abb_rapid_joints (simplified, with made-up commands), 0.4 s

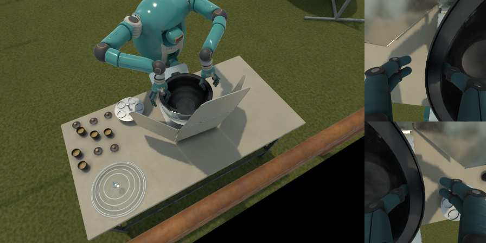R joints 91 82 -79 108 -95 83 -28, 482 -354 224, 14 -17 -97, -27 -95 13, 55, tips 0 -38 145, 12 34 146, -12 34 146. L joints 112 21 -90 63 -87 81 -41, 570 -31 223, 20 11 -97, -25 -96 -16, 54, tips 0 38 145, 12 -33 147, -12 -34 147. Torso joints 468. Base. Camera 1136 -692 1185, -41 32 -85, 61 79 0
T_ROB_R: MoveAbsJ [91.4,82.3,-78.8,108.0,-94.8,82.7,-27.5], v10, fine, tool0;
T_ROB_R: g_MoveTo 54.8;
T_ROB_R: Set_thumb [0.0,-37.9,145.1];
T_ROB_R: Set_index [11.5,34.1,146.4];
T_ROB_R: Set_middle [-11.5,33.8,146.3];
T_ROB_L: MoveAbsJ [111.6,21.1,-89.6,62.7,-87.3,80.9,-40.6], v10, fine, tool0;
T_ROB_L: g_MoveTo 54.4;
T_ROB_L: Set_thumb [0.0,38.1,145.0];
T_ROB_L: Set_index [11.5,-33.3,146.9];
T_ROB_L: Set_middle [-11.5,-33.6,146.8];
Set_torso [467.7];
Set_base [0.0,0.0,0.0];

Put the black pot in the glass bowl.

T_ROB_R: MoveAbsJ [88.4,82.0,-80.0,107.5,-97.6,80.8,-26.5], v80, fine, tool0;
T_ROB_R: g_MoveTo 39.6;
T_ROB_R: Set_thumb [0.0,-4.2,135.0];
T_ROB_R: Set_index [11.5,34.2,146.4];
T_ROB_R: Set_middle [-11.5,33.7,146.4];
T_ROB_L: MoveAbsJ [109.3,21.0,-91.2,62.3,-89.5,79.4,-40.0], v80, fine, tool0;
T_ROB_L: g_MoveTo 39.1;
T_ROB_L: Set_thumb [0.0,3.8,134.5];
T_ROB_L: Set_index [11.5,-33.7,146.9];
T_ROB_L: Set_middle [-11.5,-33.9,146.9];
Set_base [0.0,0.1,0.0];
